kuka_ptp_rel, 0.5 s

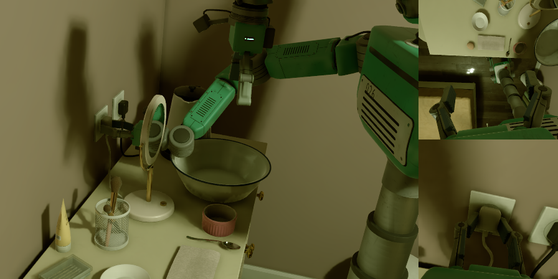R joints 71 35 70 78 -30 67 128, 737 -329 164, 98 -20 5, -20 -98 -1, 36. L joints 150 17 45 97 -33 -74 48, 454 138 463, 0 0 -100, 0 -100 0, 116. Torso joints 400. Camera 601 1027 775, -11 -90 -42, -99 7 11

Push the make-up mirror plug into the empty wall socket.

R: PTP_REL {A1 0.09, A2 0.75, A3 -0.13, A4 1.73, A5 -0.24, A6 0.79, A7 -0.29}
R: GRIP(64.7)
L: PTP_REL {A1 0.38, A2 0.16, A3 0.05, A4 0.50, A5 0.02, A6 0.12, A7 0.23}
